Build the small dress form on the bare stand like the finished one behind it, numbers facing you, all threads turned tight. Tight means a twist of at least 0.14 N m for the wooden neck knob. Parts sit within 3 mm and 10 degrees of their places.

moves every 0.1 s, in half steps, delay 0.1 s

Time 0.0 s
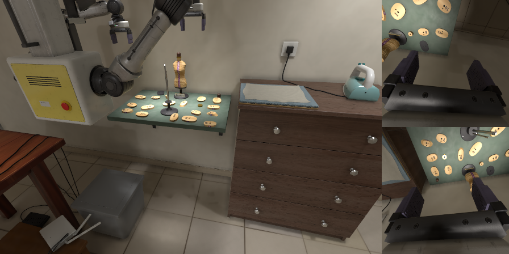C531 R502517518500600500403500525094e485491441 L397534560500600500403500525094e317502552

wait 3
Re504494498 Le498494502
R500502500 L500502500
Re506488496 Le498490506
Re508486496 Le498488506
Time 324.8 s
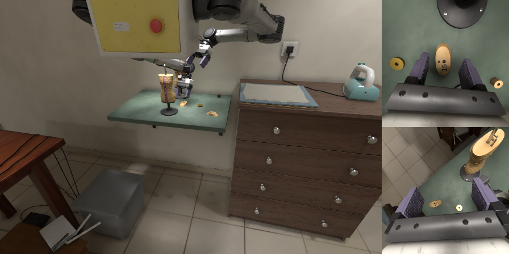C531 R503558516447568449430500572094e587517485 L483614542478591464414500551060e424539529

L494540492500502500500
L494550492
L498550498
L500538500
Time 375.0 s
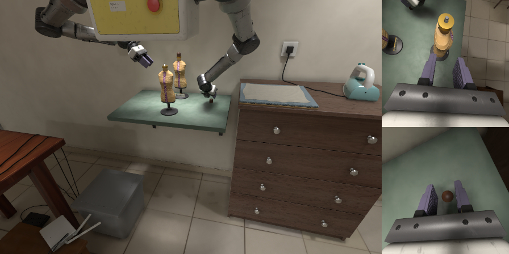C531 R532617552535571561587500450035e563526491 L441558520569570482474501403035e336503501

R500498500
hold
hold
R500498502494498504505e502488508 L488480508
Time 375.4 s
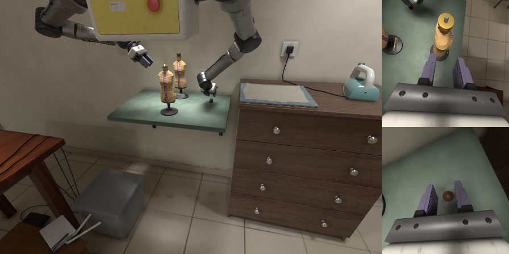C531 R532615552535571561587500451035e564525491 L441558520569570482474501403035e336503501

R500496502486496506500 L474462518
R498490502480492510500 L460464530500502502500
R496488498474490514500 L454480534
R498486498472490514500 L462496528500500502500
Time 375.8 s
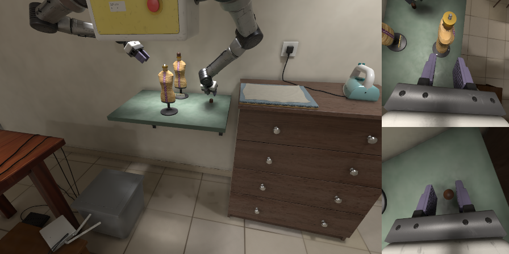C531 R532614552528579554589500454040e566521492 L435552525568570481473501404035e333499499

R496484498470490514500 L474504518
R498486496468490512500 L486506510
R500488496468488512500
R500492498470488512500
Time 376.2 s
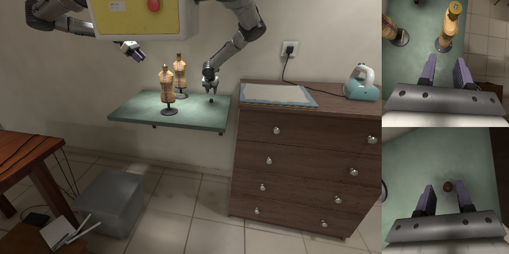C531 R531611552516592536592500461040e569513495 L430552529568571482473501404035e331496497

R500496498470490512500
R498500498468490510500
R498502498470490510500
R498506498474490508500
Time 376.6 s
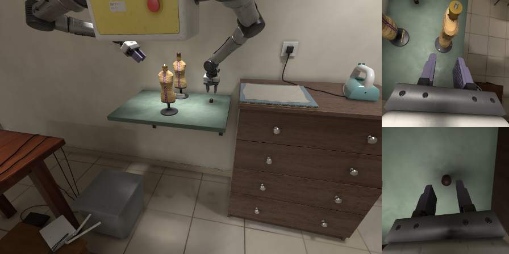C531 R531610551505599515595500469040e567510497 L430552529568571482473500404035e331496497

R498510496478492506500
R498512496484496504500
R500512498490496502500
R500506500496498502500
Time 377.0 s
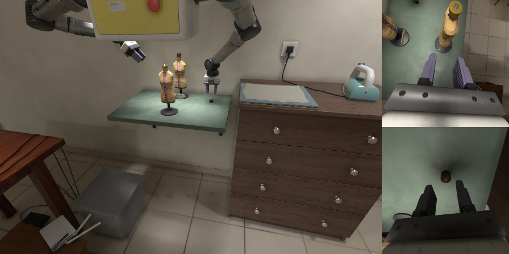C531 R531613551500600501596500474040e564513498 L430552529568571482473500404035e331496497

hold
hold
hold
R500524496e486512502
R500548492500500500495
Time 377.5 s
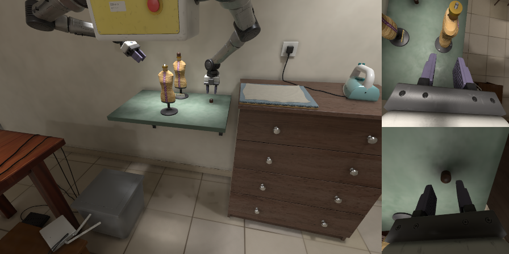C531 R531613551500600500597500474040e563514498 L430552529568571482473500404035e331496497

R498560492
R498558496
R500544500
R500528502
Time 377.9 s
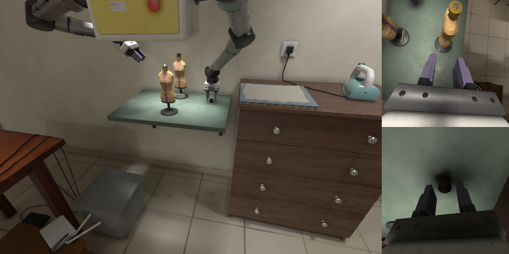C531 R531625549500600499597500474040e557522496 L430552529568571482473500404035e331496497

R502512502
hold
hold
R500500500500500498494
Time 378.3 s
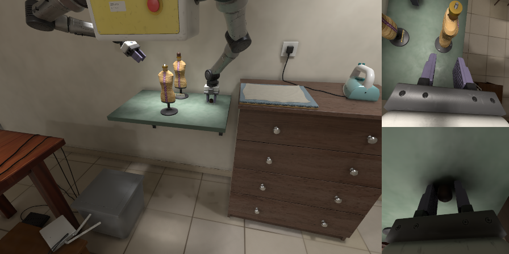C531 R531628550500600500597500474035e554526495 L430552529568571482473500404035e331496497

hold
R498500500500500500494
hold
R500500500500500500494
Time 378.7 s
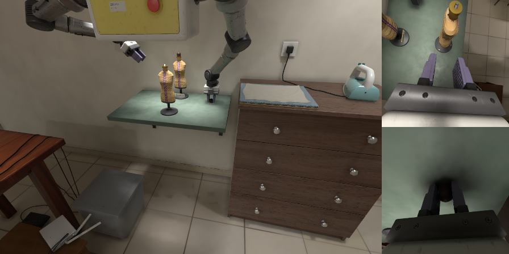C531 R531628550500600500597500474025e554526495 L430552529568571482473500404035e331496497

hold
hold
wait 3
R494476498
R484452496
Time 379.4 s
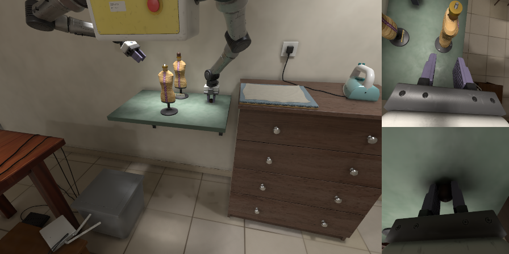C531 R531628550500600500597500474024e554526495 L430552529568571482473500404035e331496497

R468432490e534440520
R452424480e530434522
R450414476e528430520
R458408474e530430514
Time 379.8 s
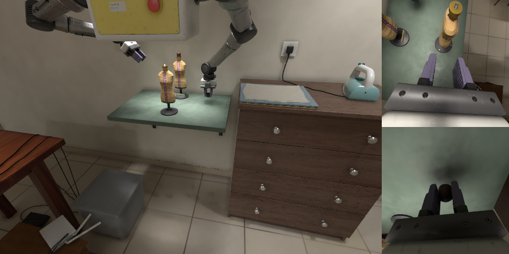C531 R524615547500600500597500474024e561514499 L430552529568571482473500404035e331496497

R462406472e526432512
R460406470e522434510
R456408468e514438510
R454410466e510440508
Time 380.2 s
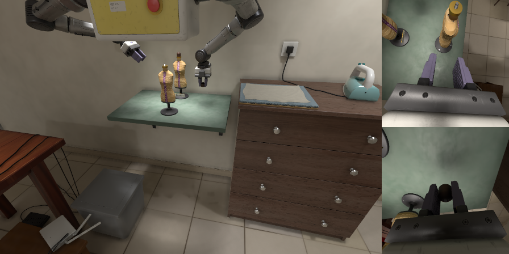C531 R515595541500600500597500474024e566499502 L430552529568571482473500404035e331496497

R452414464e504444508
R448416464e496448510
R442418462e488452512
R440420462e480454514
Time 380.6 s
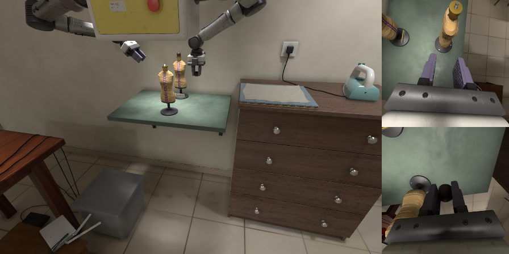C531 R504576534500600500597500474024e567487504 L430552529568571482473500404035e331496497

R438422462e472454516
R434426462
R430430462
R426436464
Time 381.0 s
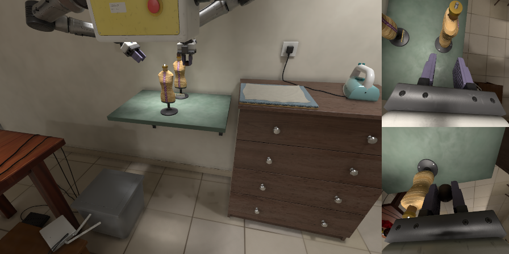C531 R491559525500600500597500474024e562477507 L430552529568571482473500404035e331497497

R418450468
R412466472
R418486478e426494520
R432504488
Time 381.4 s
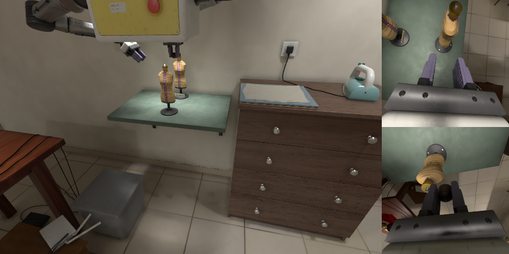C531 R473547518501600500597499474024e549472511 L430552529568571482473500404035e331497497

R454516494
R472518496500494502500
R488508500500458502500
R496502502500422500500
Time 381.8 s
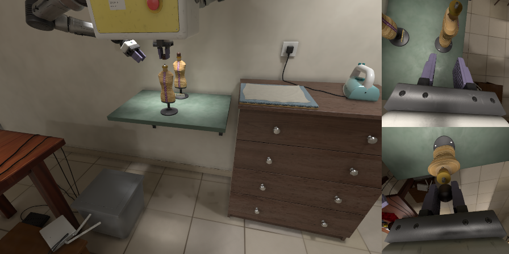C531 R462550516500600500597500476024e538474514 L430552529568571482473500404035e331496497

R500500500500406500500
R500500500500404500500e498490500
R500498500500404500500
R500498500500404500500
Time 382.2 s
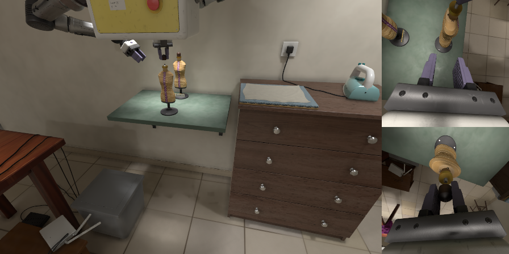C531 R462550517500600500592500539024e538473514 L430552529568571482473500404035e331496497

R500500500500402500500
R500502500500408500500e498494500
R500500500500444500500
R500500500500480500500
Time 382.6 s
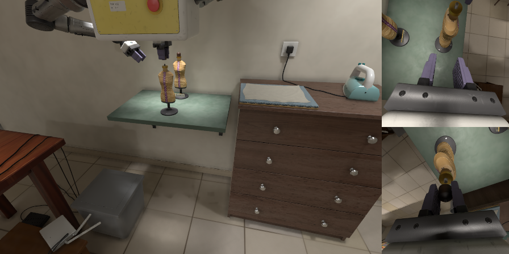C531 R462550517500600500544500590024e537472514 L430552529568571482473500404035e331496497

hold
hold
R502510500
R504518502
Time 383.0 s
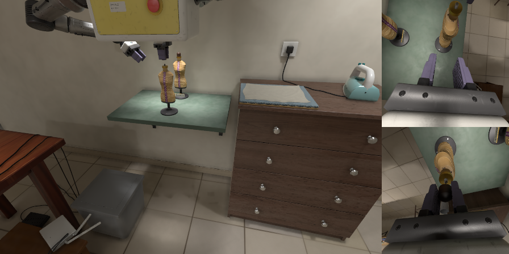C531 R462550517500600500536500593024e537472514 L430552529568571482473500404035e331496497

R502520502
R500518500
R500514500
R500510500
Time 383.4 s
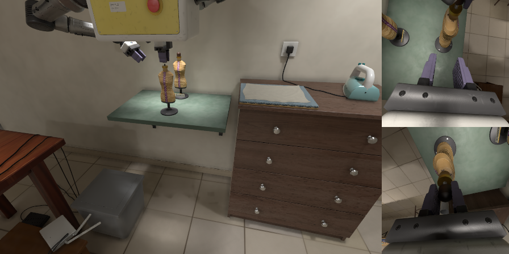C531 R462554517500600500536500593024e537475514 L430552529568571482473500404035e331496497

R500508500
R500508500
R500506500
R502508500
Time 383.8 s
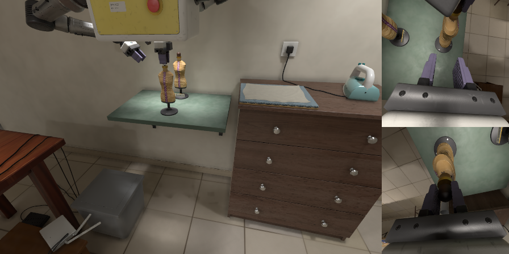C531 R462556517500600500536500593024e537476514 L430552529568571482473500404035e331496497

hold
hold
R502502500500544500492
R502502500500588500500e502504500
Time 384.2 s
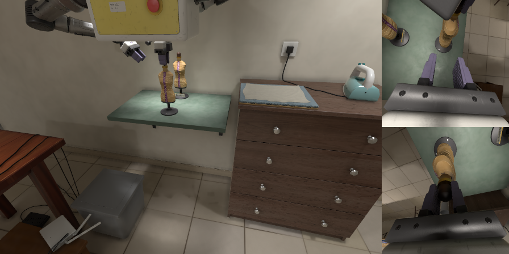C531 R462556517500600500536500593024e536476514 L430552529568571482473500404035e331496497

R502502500500606500500
R502502500500608500500
R502502500500608500500
R502502500500608500500
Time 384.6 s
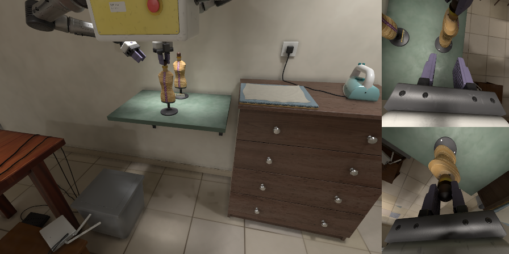C531 R462556517500600500588500547024e537478514 L430552529568571482473500404035e331497497

R502502500500608500500e506512498
R502502500500608500500
R502502500500608500500e504510500
R502502500500608500500
